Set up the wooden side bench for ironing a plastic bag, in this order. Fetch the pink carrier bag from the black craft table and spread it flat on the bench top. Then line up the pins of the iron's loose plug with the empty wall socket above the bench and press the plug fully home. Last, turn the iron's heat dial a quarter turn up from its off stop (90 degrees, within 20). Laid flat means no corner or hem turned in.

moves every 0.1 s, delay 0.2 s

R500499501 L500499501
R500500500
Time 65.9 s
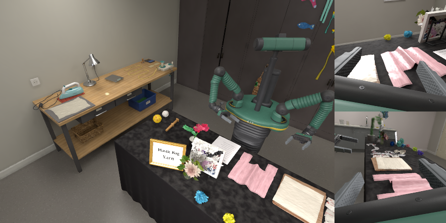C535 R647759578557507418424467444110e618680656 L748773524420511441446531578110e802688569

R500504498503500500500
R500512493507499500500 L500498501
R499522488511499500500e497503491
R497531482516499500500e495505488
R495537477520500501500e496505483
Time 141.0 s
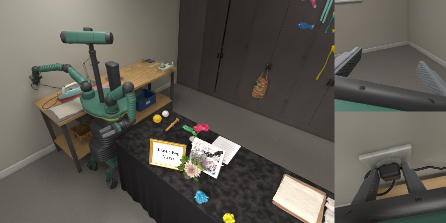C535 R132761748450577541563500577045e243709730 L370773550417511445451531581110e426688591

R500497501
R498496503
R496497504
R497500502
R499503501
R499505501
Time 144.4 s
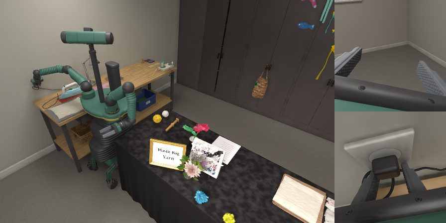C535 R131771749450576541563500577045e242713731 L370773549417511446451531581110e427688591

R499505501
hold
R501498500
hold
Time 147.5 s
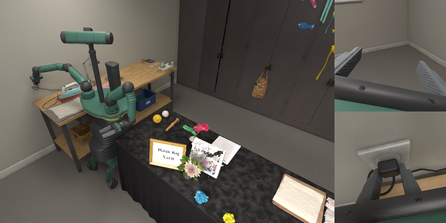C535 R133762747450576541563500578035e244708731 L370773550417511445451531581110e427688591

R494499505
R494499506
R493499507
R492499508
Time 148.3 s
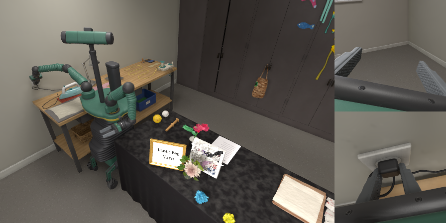C535 R132762748451577540563500578035e242710730 L371774549417511446451531581110e427688591

hold
hold
hold
hold
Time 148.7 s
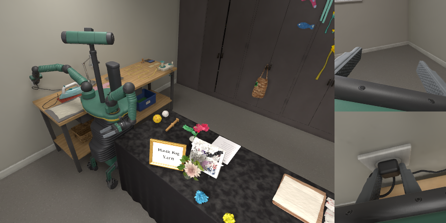C535 R132762748451577540563500577035e241711729 L371774549417511446451530581110e426688592

R492500507
R494499505
R497499503
R499499502
R501499500
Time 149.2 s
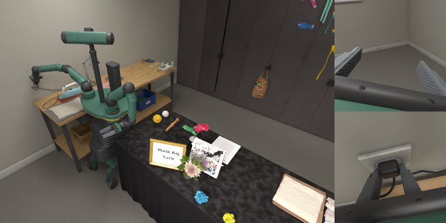C535 R131762748451577540563500577035e242710730 L371773549417511446451531581110e426688592

R503499499
R503498498
hold
R503498498500500500500
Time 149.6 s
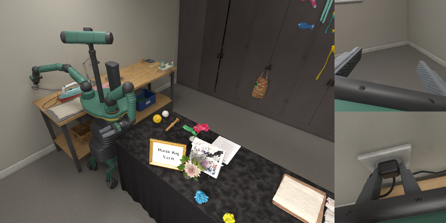C535 R132762748450576541563500578035e244708731 L370773550417511446451531581110e426688591

hold
hold
R502497499
hold
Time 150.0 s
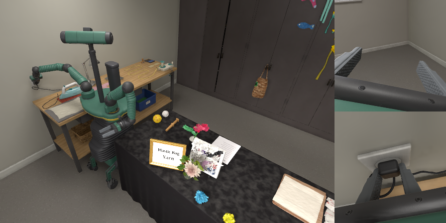C535 R132762748450576541563500578035e244708731 L370773550417511445451531581110e427688591

hold
hold
R502498500
hold
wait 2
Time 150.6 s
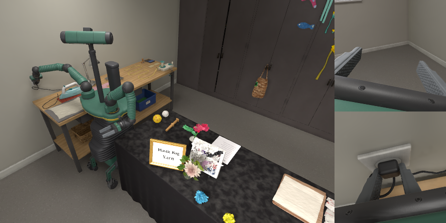C535 R132762748450576541563500578035e244708731 L370773550417511445451531581110e427688591

R502498500500500500519
hold
hold
hold
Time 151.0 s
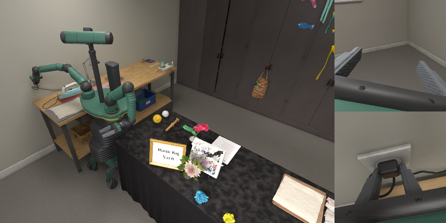C535 R132762748450576541563500578051e244708731 L370773550417511445451531581110e427688591

R501498499
R504498496
R508497493
R512496491
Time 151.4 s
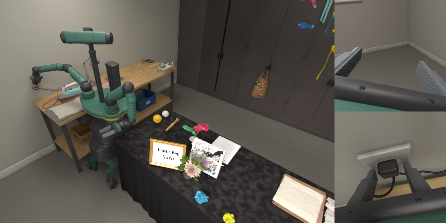C535 R132762748450576541563500578054e244708731 L370773550417511445451531581110e426688591

R516496488
R521496485
R525497482
R526497481
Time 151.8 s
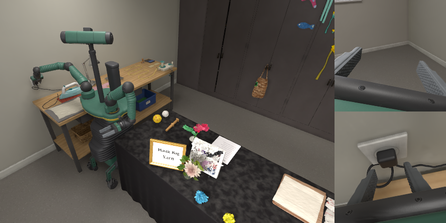C535 R138761743449576541563500578054e249703733 L370773550417511445451531581110e426688591

R525497483
R519498488
R513499493
R506499496
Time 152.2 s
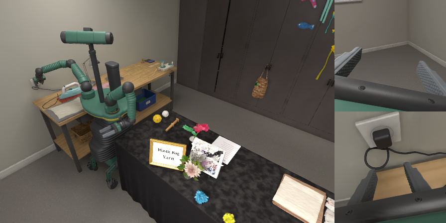C535 R148761736449576541563500578054e255696734 L370773550417511445451531581110e426688591

hold
R501499500
hold
hold
R500497500 L501498500
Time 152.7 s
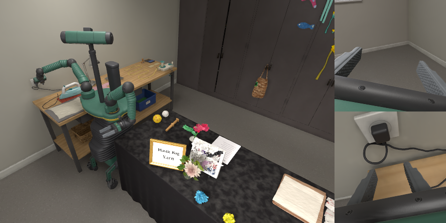C535 R150761735450576541563500578054e256696734 L370773550417511446451531581110e426688591

R500493500e499497501 L501493500e500494500
R501487500e499490501 L500487500e500488500
R501481501e500483501 L500482500e501483499
R501476500e500479500 L501478500e500479500
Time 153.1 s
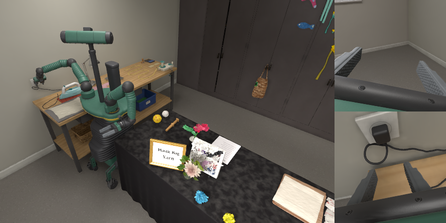C535 R149758735450576541563500578054e256694734 L370771550417511446451531581110e426685592

R501471500e500476499 L501473500e497474502
R501472500e500477499 L501473500e497474502
R501476500e500478499 L501476500e499477501
R501478500e499479500 L501478500e500479500
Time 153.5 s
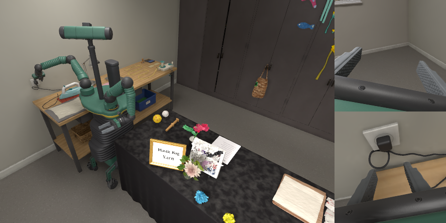C535 R150748735450576541563500578054e256684734 L370760550417511445451531581110e425675592

R501477500e499479500 L501478500e500479500
R501476500e499479500 L501477500e500478500
R501478500e499479500 L501479500e501480499
R500478500e499479499 L501479500e501480499
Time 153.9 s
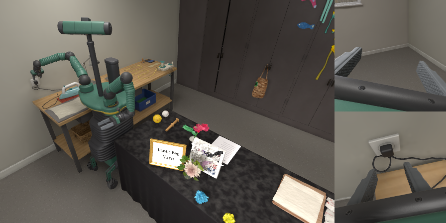C535 R150739735450576541563500578054e256675734 L370751550417511446451531581110e425666592

R500478500e499479499 L501478500e500479500
R501477500e500479500 L500477500e499478501
R501479500e500480500 L500479500e501480500
R501478500e500479500 L501479500e501480500
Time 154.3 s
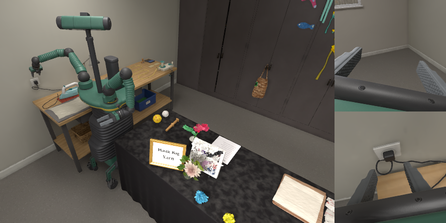C535 R149730735450576541563500578054e256666734 L370742550417511446451531581110e425657592

R501477500e499479500 L501478500e500479500
R501477500e500479500 L501478500e500479500
R501479500e499480500 L501479500e501480499
R501479500e499479500 L501480500e501481499
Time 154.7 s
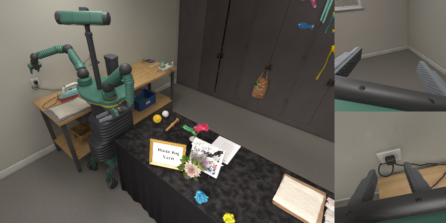C535 R149721735450576541563500578054e256657734 L370733550417511445451531581110e425648592

R501481500e499480500 L501482500e503483498
R501485500e499483501 L501486499e504487497
R501492500 L501492499e503493498
hold
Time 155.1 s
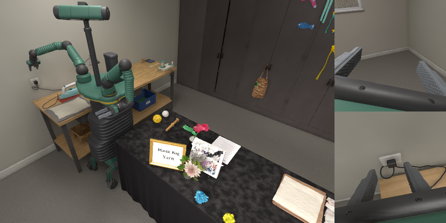C535 R149714735450576541563500577054e256649734 L370726550417511445451531581110e426641592

hold
hold
hold
R502498500
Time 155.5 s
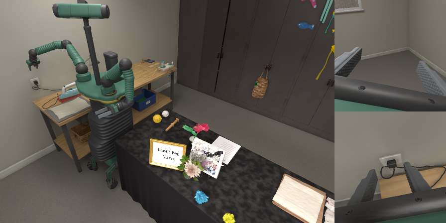C535 R149714735450576541563500578054e256649735 L370726549417511446451531581110e427640591

R505501499501500501500
R509506498
R517514496502500503500
R524520494504500505500
R530526493505499506500
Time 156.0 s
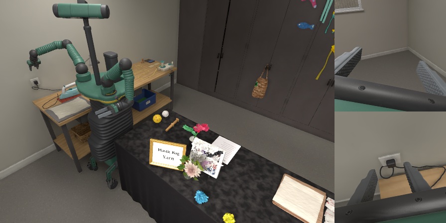C535 R152716735449575542563500578054e258647736 L370726549417511445451531581110e427640591

R534530491505499506500e510499507
R536533491505499506500e505505508
R536533492506500507500e500510509
R536533492506500507500e494516508
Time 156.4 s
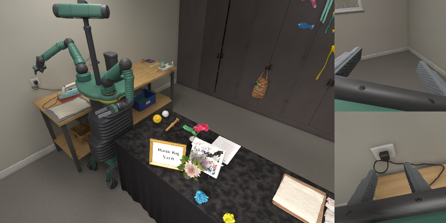C535 R165728732442567546562500578054e263647738 L370726549417511445451531581110e427640591

R536533491505499507500
R535533491505499506500
R535533491506500506500
R535533491506500507500
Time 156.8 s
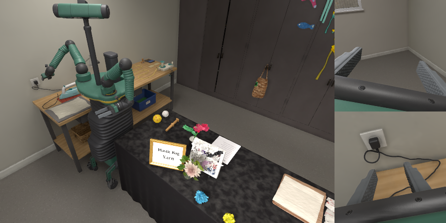C535 R180742728435557550561500579054e259655742 L370726549417511446451531581110e426640591

R535532492506499507500
R535530497505499506500
R536527504504499506500
R536523514504499505500
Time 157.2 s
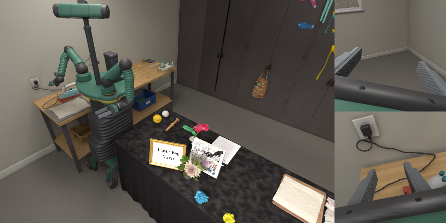C535 R195756725429546554560500580054e250672743 L370726549417511446451531581110e426640591

R536520522504498504500 L501499501
R536517528503498503500
R536516532502498503500e523515520
R535516533502497502500e531514523
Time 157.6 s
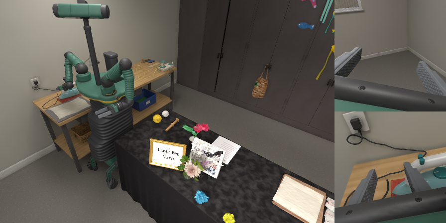C535 R209766731424538554558500582054e252684747 L370726550417511446451531581110e427640591

R535515533502497502500e529512519
R532513530502498502500
R527511525501498502500
R519508517501499502500
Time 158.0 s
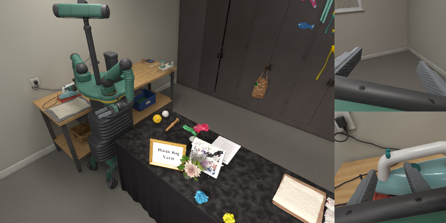C535 R224773745421533552555500584054e263689755 L370726550417511445451531581110e427640591

R512505511501499501500
R505502506
R502500502
hold
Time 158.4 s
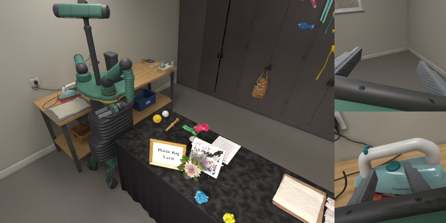C535 R231777752419531550553500585054e266691757 L370726550417511446451531581110e427640591

hold
hold
hold
R499499500
R498499500
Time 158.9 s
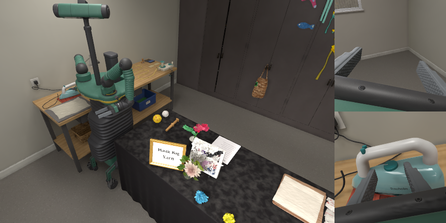C535 R232777752419531550553500585054e266691757 L370726550417511446451531581110e427640591

R498500500
hold
hold
hold
R499500501500499500500
